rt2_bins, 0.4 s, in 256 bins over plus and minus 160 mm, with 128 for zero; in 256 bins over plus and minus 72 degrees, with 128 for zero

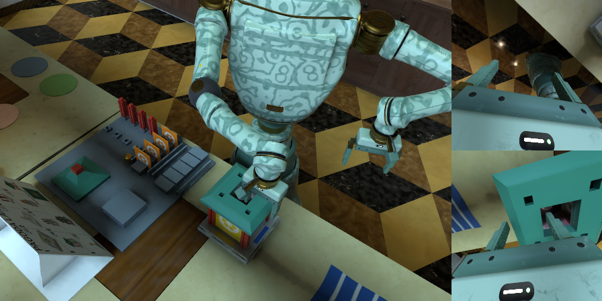R 544 18 176, 0 0 -100, -41 -91 0, 76. L 348 296 218, -1 -1 -100, 0 -100 1, 110. Base. Camera 1108 12 1009, -66 -12 -74, -23 97 5

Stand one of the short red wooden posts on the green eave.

0 119 109 164 128 128 127 79 128 128 128 128 128 128 0 128 128 128
